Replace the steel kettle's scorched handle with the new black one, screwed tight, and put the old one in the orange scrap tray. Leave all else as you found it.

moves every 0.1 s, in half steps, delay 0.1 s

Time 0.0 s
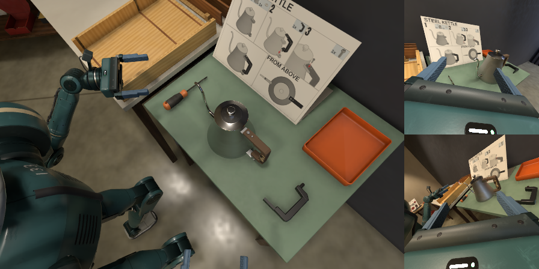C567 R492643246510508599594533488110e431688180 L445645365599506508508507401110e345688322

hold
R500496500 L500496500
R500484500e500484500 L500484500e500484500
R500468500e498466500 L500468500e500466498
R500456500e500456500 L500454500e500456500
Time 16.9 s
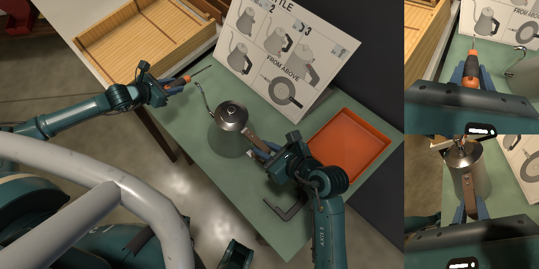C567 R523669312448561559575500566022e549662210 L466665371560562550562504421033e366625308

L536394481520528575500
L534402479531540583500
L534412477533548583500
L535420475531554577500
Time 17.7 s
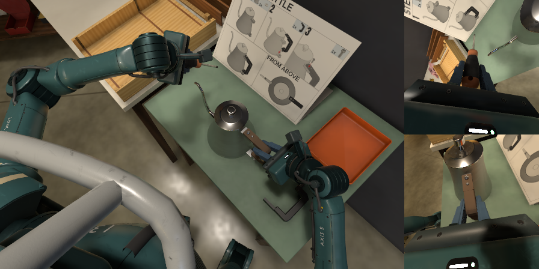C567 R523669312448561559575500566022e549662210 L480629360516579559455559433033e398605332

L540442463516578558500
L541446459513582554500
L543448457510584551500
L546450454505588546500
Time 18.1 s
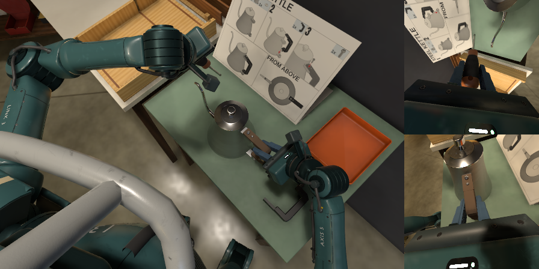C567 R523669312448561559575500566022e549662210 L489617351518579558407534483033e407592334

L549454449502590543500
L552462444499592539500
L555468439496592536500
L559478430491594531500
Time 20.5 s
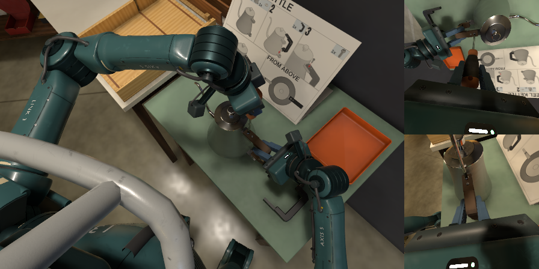C567 R523669312448561559575500566022e549662210 L517623319535593513469499595033e427590333

hold
L498508500498500507500
L496508501495500514500
L494508499493500520500
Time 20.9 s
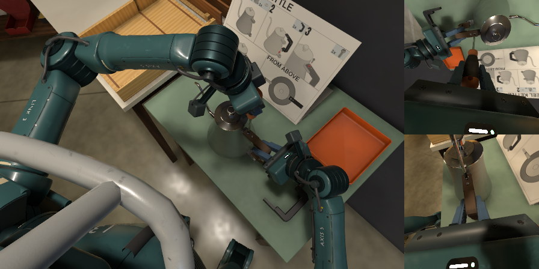C567 R523669312448561559575500566022e549662210 L517623320533594512469499595033e428590333

L491508498490500525500
L491508496488500528500
L493508496490500527500
L493506496490500525500
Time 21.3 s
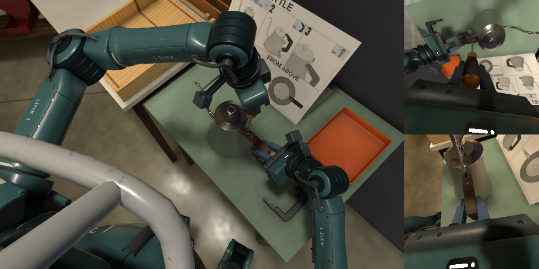C567 R523669312448561559575500566022e549662210 L516623320517598506469499595032e435587331

L491506498490500525500
L491506498491500523500
L492506500493500520500e524484490
L496506501496500517500e522482490
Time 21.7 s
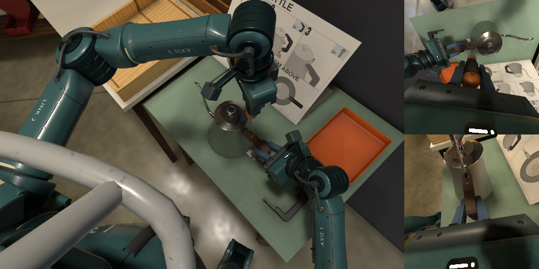C567 R523669312448561559575500566022e549662210 L515623319505600501469501595032e440585329

L502504501
Le509490494
hold
L496504501499500504500
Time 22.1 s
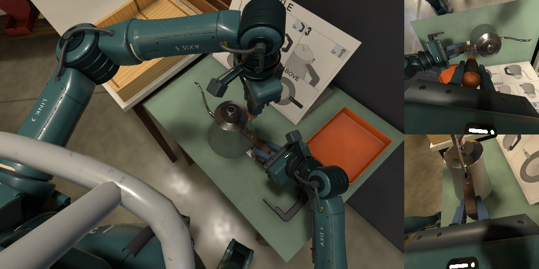C567 R523669312448561559575500566022e549662210 L516623319502600501469500595031e441583328

hold
hold
L496504501499452504500
L494504501499402504500
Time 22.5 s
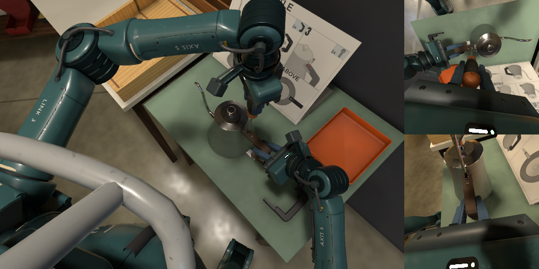C567 R523669312448561559575500566022e549662210 L516623320502600500457501590031e441582328

L494504501499384504500
L494502499499382504500
L494502499499382504500
L494502499499382504500
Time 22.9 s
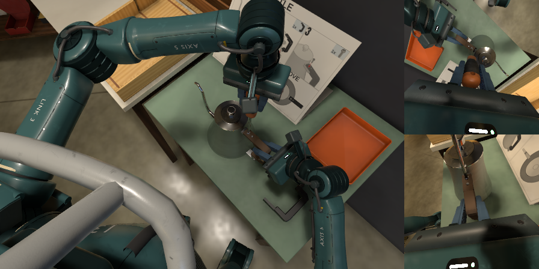C567 R523669312448561559575500566022e549662210 L516623320502600501403502526031e441581328

L494502499497382505500
L493502498497382503500
L493502498499382502500
L495502495499382504500
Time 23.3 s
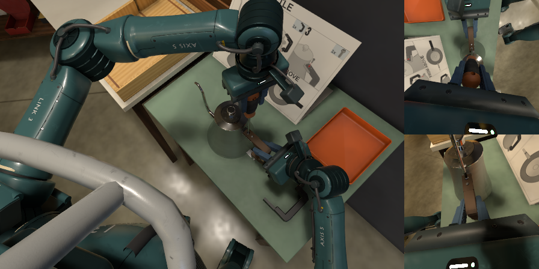C567 R523669312448561559575500566022e549662210 L515623319502600501418502442031e440580328

L497502497497382505500
L497502497497382503500
L497502497499380502500
L499502496499382502500
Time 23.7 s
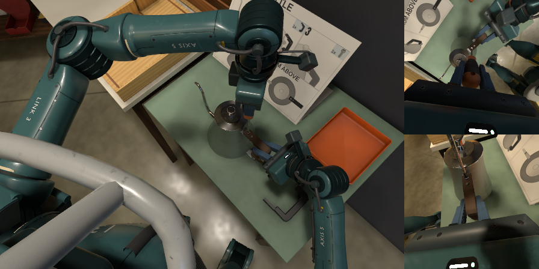C567 R523669312448561559575500566022e549662210 L515623319501600501493501400031e440578328

L500502498497382503500
L501502498497382503500
L501502498499384502500
L501502498499384502500
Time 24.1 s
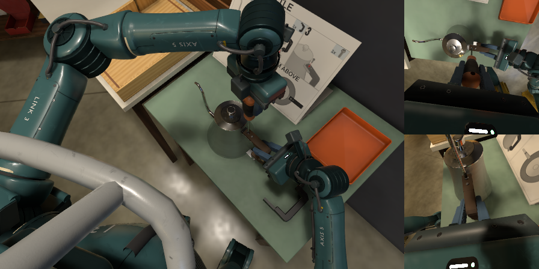C567 R523669312448561559575500566022e549662210 L515623319501600501572500431031e440576328

L500502500498384500500
L500502500498384500500
L502500501499382502500e503482495
L502500501499392502500
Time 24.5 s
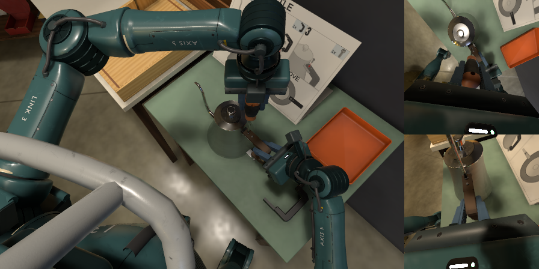C567 R523669312448561559575500566022e549662210 L516623319501600500600499500031e440575327

L500492500500440502500
L498484500500498502500
L498486499500556502500
L500494498500598500500
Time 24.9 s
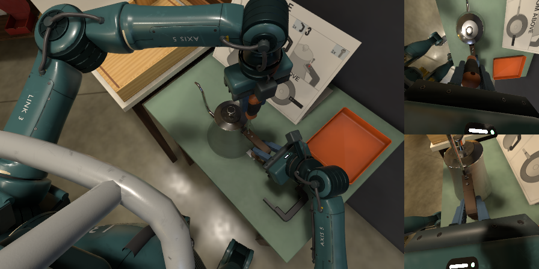C567 R523669312448561559575500566022e549662210 L516621319499600500598501519031e441572326

L500500498500614500500
L498500500500616498500
L498500499500618498500
L496500501500620500500
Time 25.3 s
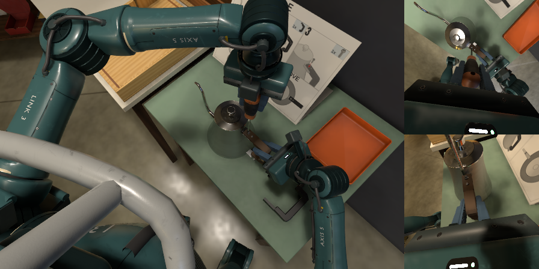C567 R523669312448561559575500566022e549662210 L515621318500600500578500438031e441575327

L498500500500620500500
L498500500500618500500
L497500503500618500500
L499500502500618500500
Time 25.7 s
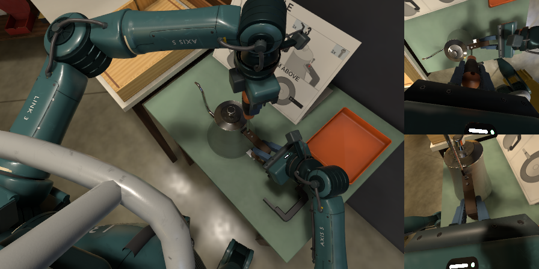C567 R523669312448561559575500566022e549662210 L515621319500600500500500400031e440577328

L500500502500618500500
L500500502500620500500
L499500502500618500500
L500500502500618500500
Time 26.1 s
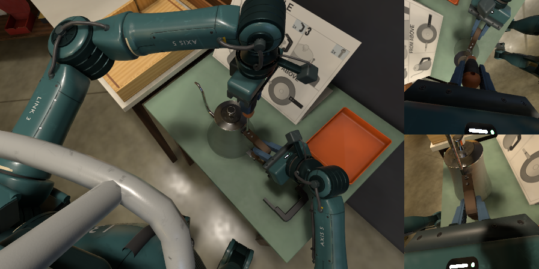C567 R523669312448561559575500566022e549662210 L515621319500600500423500436031e441579328

L500500502500620500500
L502500501500620500500
L502500501500618500500
L502500501499618502500
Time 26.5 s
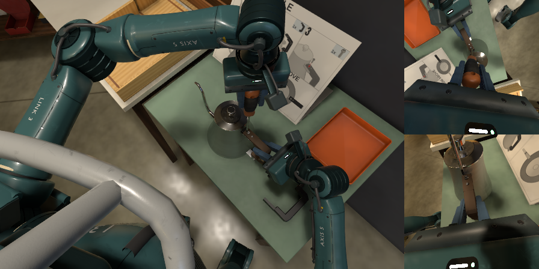C567 R523669312448561559575500566022e549662210 L515621320500600500402500520031e441581328

L502500500500620502500
L502498500500616500500
L502498500500602500500
L502500500500582500500
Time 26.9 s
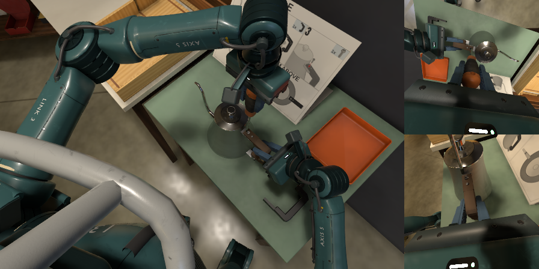C567 R523669312448561559575500566022e549662210 L515621320500600500449500586031e442582328

L502500500500548500500
L500500500500518500500
hold
hold
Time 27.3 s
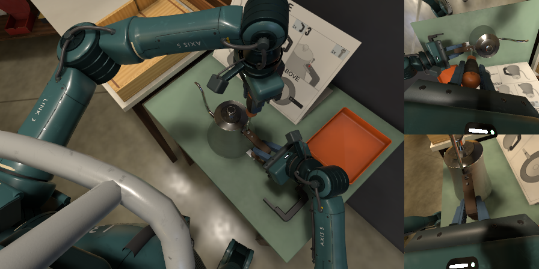C567 R523669312448561559575500566022e549662210 L516621320500600500470500595031e442582328

hold
L504502499
L509506496
L507512496
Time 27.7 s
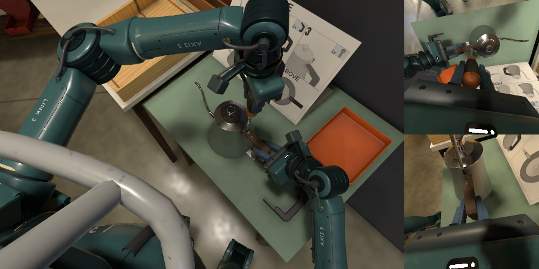C567 R523669312448561559575500566022e549662210 L517622319500600500469500595031e443582328

L502514500500492500500
L500510502500452500500
L500506502500408500500
L498506500500386500500
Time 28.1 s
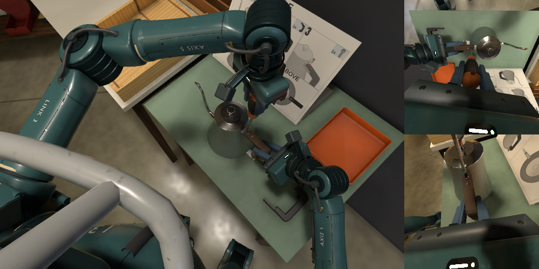C567 R522669312448561559575500566022e549662210 L517623319500600501439499579031e443583328

L498506500500382498500
L498506500500382498500
L500506500500382500500
L500506500500382500500
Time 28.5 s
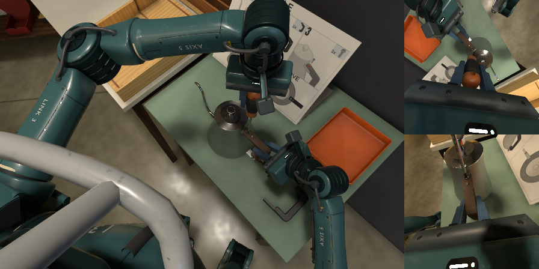C567 R522669312448561559575500566022e549662210 L516623320500600501400500503031e443582328

L498506499500382498500
L498506499500382498500
L500506498500382498500
L501506498498382499500
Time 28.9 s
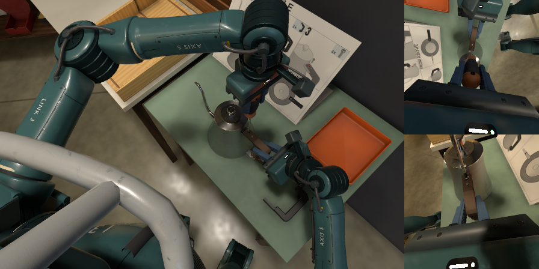C567 R522669312448561559575500566022e549662210 L516623319500600501433500425031e442581328

L501506498500382498500
L501506498500382498500
L501506498500382498500e494488499
L501506498500382498500
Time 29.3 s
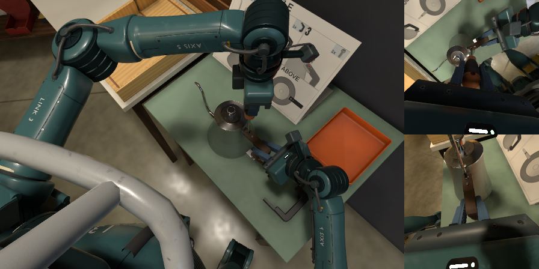C567 R522669312448561559575500566022e549662210 L516623319499600501514501401031e442579327

L501506498500382498500
L504506499500382498500
L504504499500382498500
L504504499500382498500
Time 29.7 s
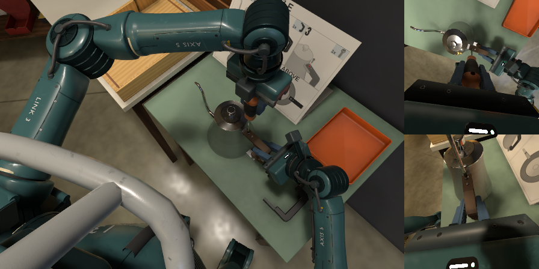C567 R522669312448561559575500566022e549662210 L516623319499600500585501448031e442576327

L504504499500382498500
L504504499500382498500
L504504499500392498500
L502496500500440498500
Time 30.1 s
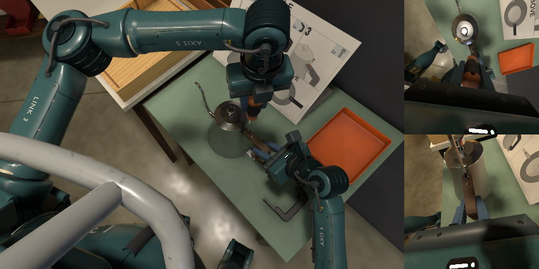C567 R522669312448561559575500566022e549662210 L516623319499600500596500530031e442574327

L502488500500496498500
L502488500500554498500
L498494500500596500500
L498500500500614500500
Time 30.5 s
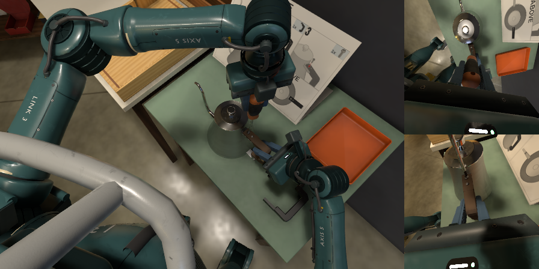C567 R523669312448561559575500566022e549662210 L517621319500600500600500499031e442575327

L498500500500618500500
L498500500500620500500
L498500500500618500500
L498500500500618500500
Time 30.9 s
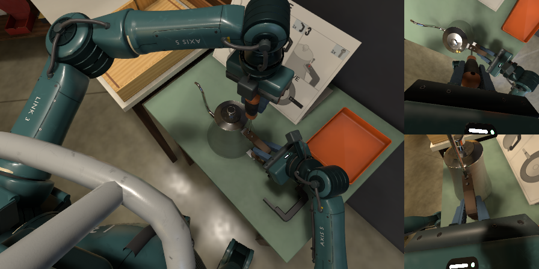C567 R523669312448561559575500566022e549662210 L516621319500600500570500429031e442576327

L499500502500618500500
L499500502500618500500
L500500502500620500500
L500500502500620500500
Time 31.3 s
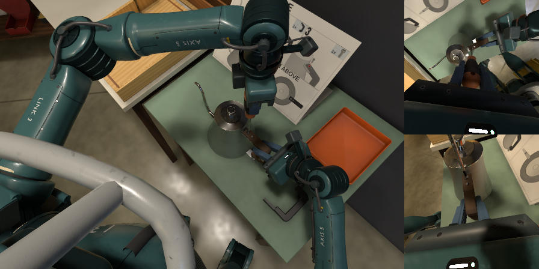C567 R523669312448561559575500566022e549662210 L516621319500600500478500402031e442579328

L500500502500618500500
L500500502500618500500
L502500500500618500500
L502500500498618500500
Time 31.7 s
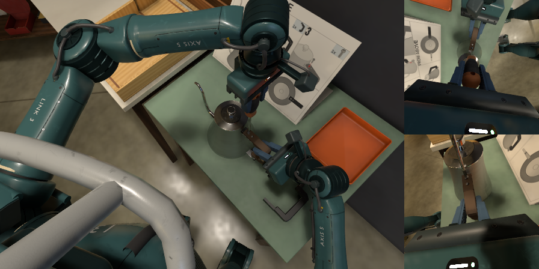C567 R523669312448561559575500566022e549662210 L516622319500600500411500455031e442581328

L502500500498618500500
L502500501500620500500
L502500500500620500500
L502498500500618500500
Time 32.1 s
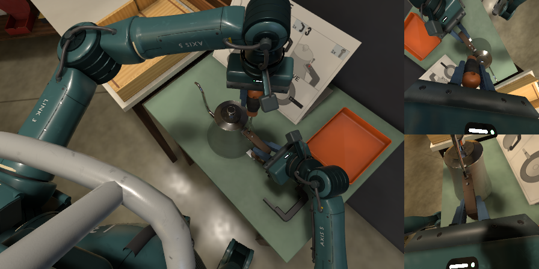C567 R523669312448561559575500566022e549662210 L517622319500600500409500542031e443582327

L502498500500616500500
L500500498500602500500
L500500498500582500500
L500500500500548500500
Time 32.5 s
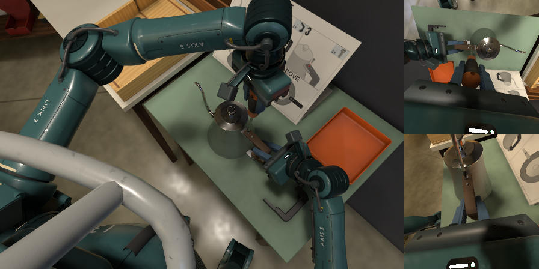C567 R523669312448561559575500566022e549662210 L517621319500600500462500592031e443583327

hold
L500500500500504500500
hold
hold
